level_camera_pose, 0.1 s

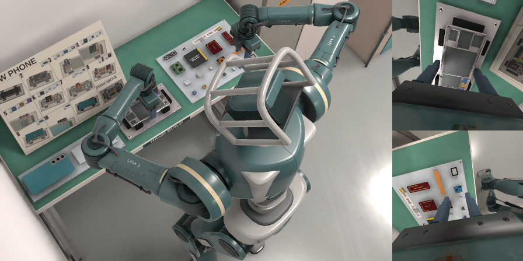R 225 1648 1122, 1 100 -1, 60 -1 -80, 36. L -114 1692 923, 0 100 1, -59 0 81, 81. Base. Camera 1725, 3 90 44, 100 -4 0
R556912531501600499560499420036 L471923481500600501441500581081 B500500500

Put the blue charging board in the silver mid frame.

L471922481500600500441500581081
